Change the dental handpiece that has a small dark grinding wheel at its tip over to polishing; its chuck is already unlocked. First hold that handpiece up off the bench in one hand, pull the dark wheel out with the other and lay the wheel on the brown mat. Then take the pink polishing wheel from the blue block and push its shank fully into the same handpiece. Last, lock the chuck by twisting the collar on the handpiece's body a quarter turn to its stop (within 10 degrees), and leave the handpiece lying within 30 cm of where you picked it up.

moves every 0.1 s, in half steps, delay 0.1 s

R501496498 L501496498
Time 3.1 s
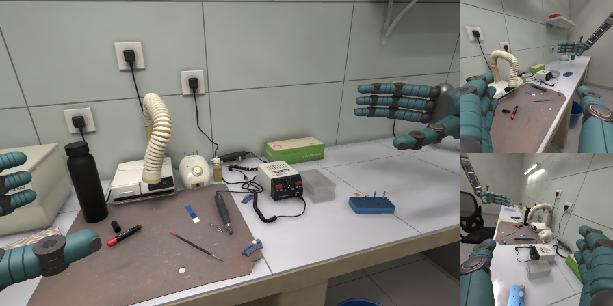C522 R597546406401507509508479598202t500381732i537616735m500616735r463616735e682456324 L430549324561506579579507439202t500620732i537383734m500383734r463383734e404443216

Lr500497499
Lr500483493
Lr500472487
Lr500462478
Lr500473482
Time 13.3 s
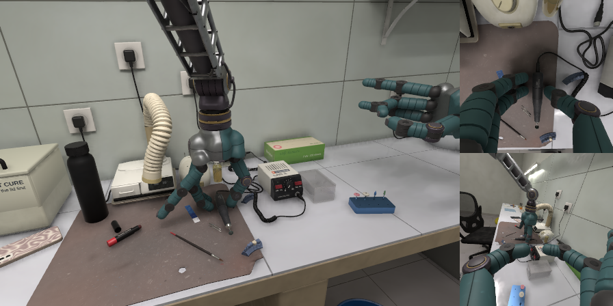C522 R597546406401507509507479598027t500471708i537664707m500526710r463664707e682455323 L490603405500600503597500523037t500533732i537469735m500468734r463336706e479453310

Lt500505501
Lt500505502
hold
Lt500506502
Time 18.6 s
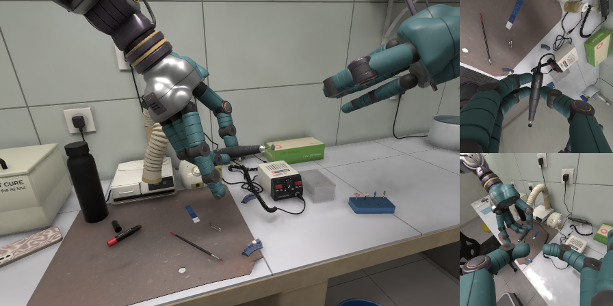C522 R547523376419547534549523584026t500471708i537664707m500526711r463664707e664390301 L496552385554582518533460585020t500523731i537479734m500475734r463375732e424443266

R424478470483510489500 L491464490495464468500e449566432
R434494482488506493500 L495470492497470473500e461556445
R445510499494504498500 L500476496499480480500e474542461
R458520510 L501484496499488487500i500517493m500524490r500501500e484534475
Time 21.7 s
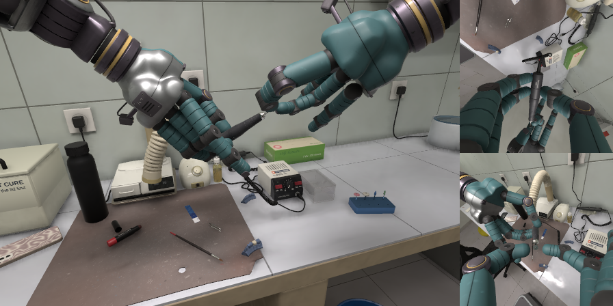C522 R520530372426557535559531575026t500471708i537664707m500526711r463664707e639388310 L495543383566567533495460591020t500523731i537479734m500475734r463376732e412457249

hold
R503498497
R505498498
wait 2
R503496499
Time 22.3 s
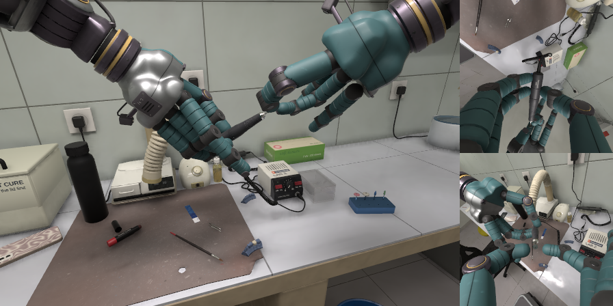C522 R521530372426557535559530575026t500471708i537664707m500526711r463664707e640388310 L495543383566567533495460591020t500523731i537479734m500475734r463376732e412457249

hold
Rt500502500m500497500 Lt500475489i500517494m500526489
R499496497t500504500m500495500
R496498499m500495500
Rt500504500m500495500
Rt500504500m500495500
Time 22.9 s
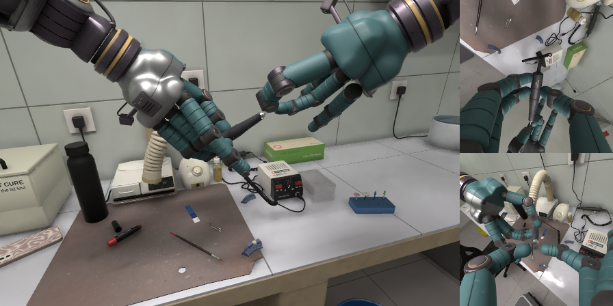C522 R520530372426557535559531575019t500474708i537664707m500522710r463664707e639388310 L495543383566567533495460591020t500523731i537479734m500475734r463376732e412457249

Rm500495500
Rt500504500m500495500
Rt500504500m500495500
Rt500504500m500495500
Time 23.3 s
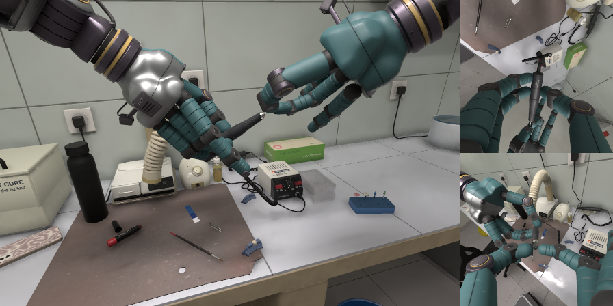C522 R520531372426557535559531575010t500478708i537664707m500516711r463664707e639388310 L495543383566567533495460591020t500523731i537479734m500475734r463376732e412457249

Rt500505499m500495500
Rt500501499m500499499
Rt500502498i500495505m500496497r500495505 L503494497
Ri500490508r500490508
Rt500503498i500490508m500495497r500490508
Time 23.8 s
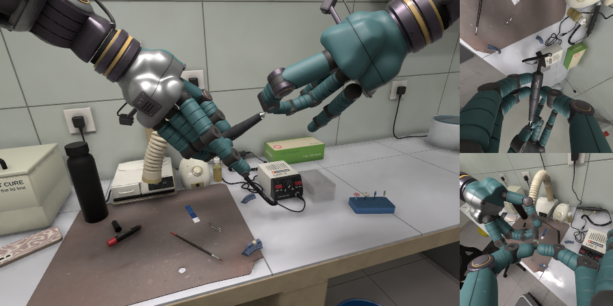C522 R520530372426557535559531575005t500480708i537663708m500513710r463663708e639388310 L495543383566567533495460591020t500523731i537479734m500475734r463376732e412457249

Ri500494505m500495498r500494505
Ri500501499r500501499
Rm500498500
hold
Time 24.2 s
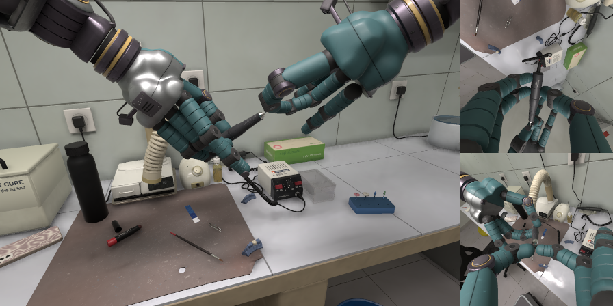C522 R520530372426557535559531575001t500481707i537649719m500511709r463649719e639388310 L495544383566567533495460591020t500523731i537479734m500475734r463376732e412457249

hold
R501496498
hold
R503496497i500505496m500498500r500505496
R506494496
R508492496t500502500
R508490495m500497499
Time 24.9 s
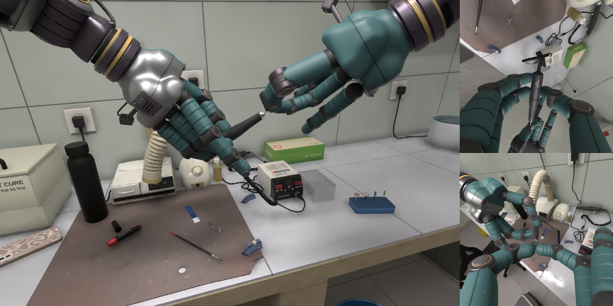C522 R521530372426557535559530575000t500482707i537648720m500511710r463648720e640388309 L495543383566567533495460591020t500523731i537479734m500475734r463376732e412457249

R514488492t500502500
R516486491t500502499
R521482491t500503499m500496498
R521482489 L503496499502498501500
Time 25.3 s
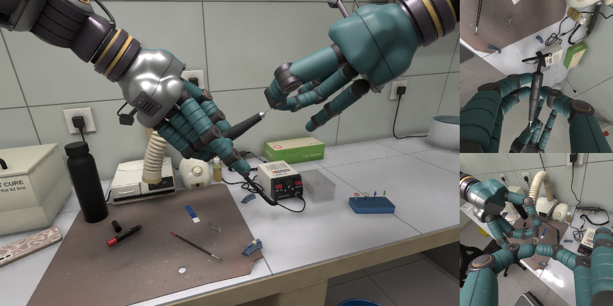C522 R523528371426557536559530575000t500482708i537648720m500511710r463648720e641386307 L495543383566567533495460591020t500523731i537479734m500475734r463376732e412457249

R519486490
R514490492
L501494498500500500500
R503496499
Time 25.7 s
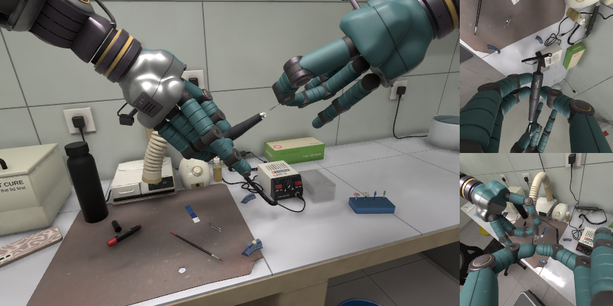C522 R526526369426557536559530575000t500483708i537648720m500511710r463648720e644384304 L495543383566567534494459591020t500523731i537479734m500475734r463376732e412456248

hold
Lm500527488
hold
R501498496497502503500
R500502494490508505500
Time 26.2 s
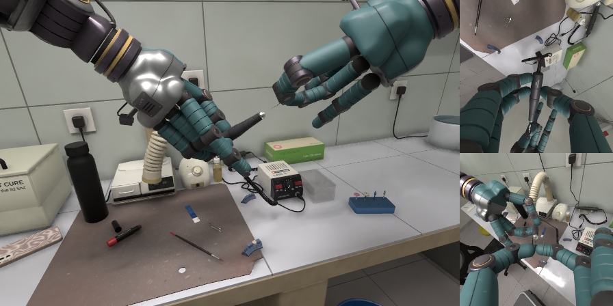C522 R526526369426557535559531575000t500483708i537648720m500511710r463648720e644384304 L495543383566567534494459591020t500523731i537479734m500475734r463376732e412456248

R500508489479518509500e504514512
R496512482467530515500
R496520477453542523500
R493522472443550528500
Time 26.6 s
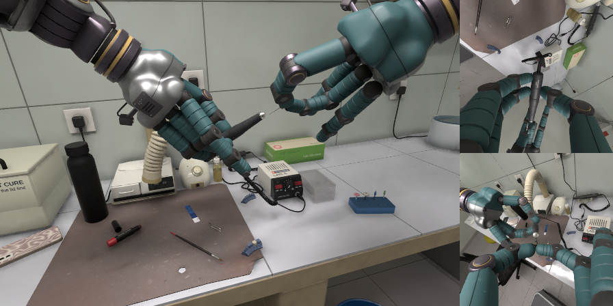C522 R525528367427557537566548558000t500483708i537648720m500511710r463648720e645385305 L495543383566567534494459591020t500523731i537479734m500475734r463376732e412456248

R494526470437554532500
R494528470435556531500
R494532470435556531500e478518526
R491534473437556532500e450508524
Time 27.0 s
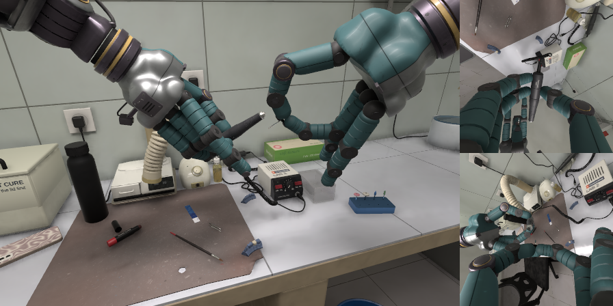C522 R524534362429559538565576502000t500483708i537648720m500511710r463648720e645389309 L495543383566567534494459591020t500523731i537479734m500475734r463376732e412456248

R486542475439556533500e431510530
R481550482439556531500e422516533
R479558488439558531500e413524538
R476564491439560531500e404530539
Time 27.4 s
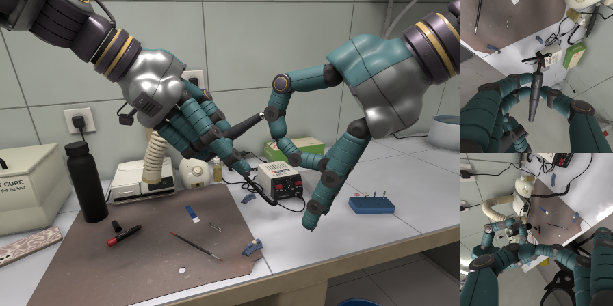C522 R520544358431561539536576446000t500483708i537648720m500511710r463648720e634392314 L495543383566567534494459591020t500523731i537479734m500475734r463376732e412456248

R474568490439560531500e399534537
R470570493439560531500e405542537
R469574497442558530500e408550536
R466580505445556528500e411560537
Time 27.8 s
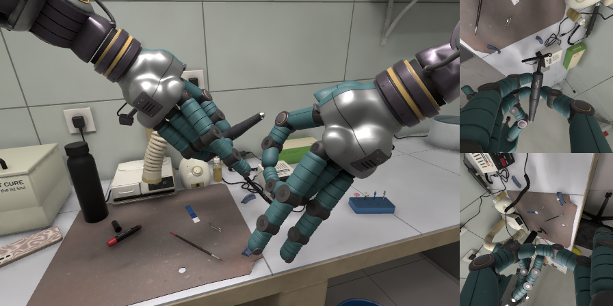C522 R515559357434563541490547412000t500483708i537648720m500511710r463648720e618399322 L495543383566567534494459591020t500523731i537479734m500475734r463376732e412456248

R464588510447554527500e415572539
R460594517452552527500e423586542
R456596520455548524500e430592538
R456594522460542521500e426586528
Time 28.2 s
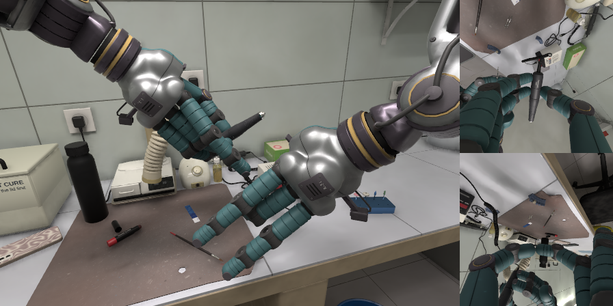C522 R507577359436565542451508413000t500483708i537648720m500511710r463648720e603414331 L495543383566567534494459591020t500523731i537479734m500475734r463376732e412456248

R456582526468534516500e420574515 Lt500476490
R456570526479524511500e421558505
R459556525487514506500e434550501
R466546523e449542500
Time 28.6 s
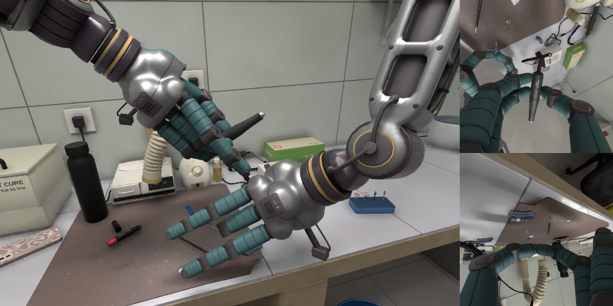C522 R497595365438566542433484427000t500483708i537648720m500511710r463648720e589430335 L495543383566567534494459591020t500523731i537480734m500475734r463376732e412456248

R473532520
R480524514
R489518507
R497512503
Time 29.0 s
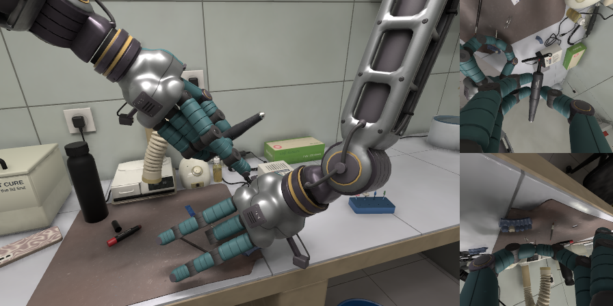C522 R492602369438567542433483428000t500483708i537648720m500511710r463648720e582438335 L495543383566567534494459591020t500523732i537480734m500475734r463376732e412456248

R502506501
hold
R503498499
R503498499500502500500
hold
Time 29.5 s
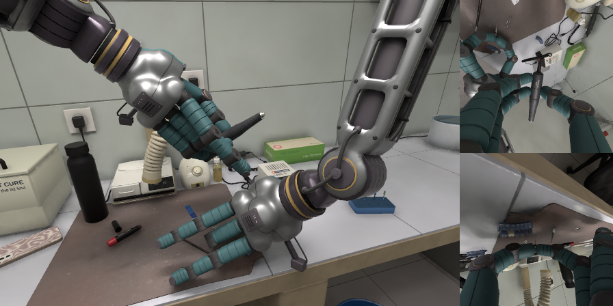C522 R491604369438567542433483428000t500483708i537648720m500511710r463648720e580440336 L495543383566567534494459591020t500523732i537480734m500475734r463376732e412456248

hold
hold
R503498499
R503502499
R503504499
